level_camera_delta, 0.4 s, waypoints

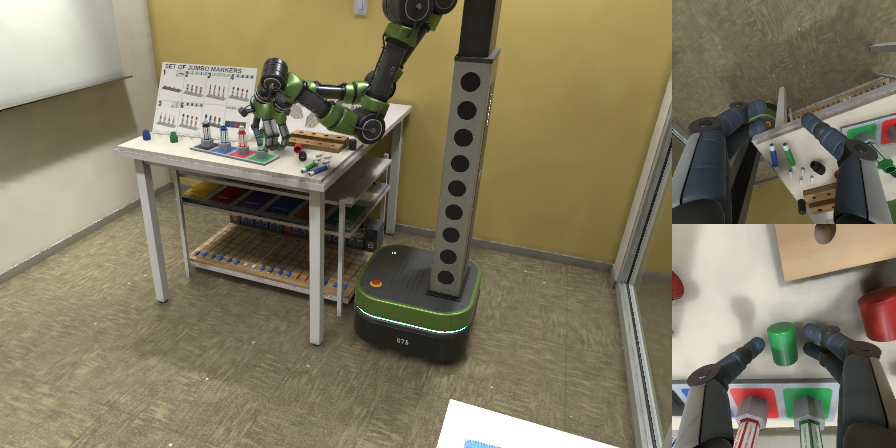R -225 651 1970, -6 100 3, 88 7 -47, 42, tips 0 -30 145, 12 29 147, -12 29 147. L -216 530 1606, 0 100 0, -62 0 78, 38, tips 0 28 145, 12 -27 147, -12 -27 146. Base. Camera 1437, 1 45 89, 100 -2 0

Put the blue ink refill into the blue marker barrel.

R505442507500504499501t500500500i500500500m500500500 L500500500500500500502t500501500i500499500m500499500 B500500500
